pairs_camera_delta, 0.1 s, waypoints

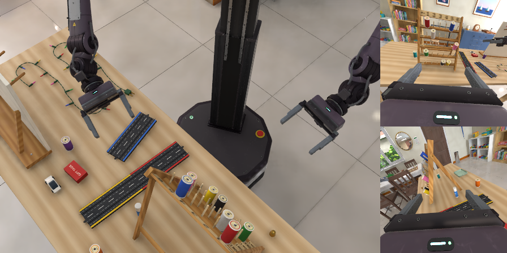R -229 -8 1151, 49 83 -24, -86 50 -3, 110. L 312 24 1110, -80 60 -8, -58 -72 39, 110. Base. Camera 1188, -1 -55 -84

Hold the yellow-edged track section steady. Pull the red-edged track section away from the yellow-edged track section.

R: position x=-10 y=+20 z=-13 rotation rx=+3.1 ry=+4.1 rz=+8.0 | L: position x=-44 y=-7 z=+6 rotation rx=+0.3 ry=+0.4 rz=+0.0 | base forward=+0 left=+0 turn_left=+0.0
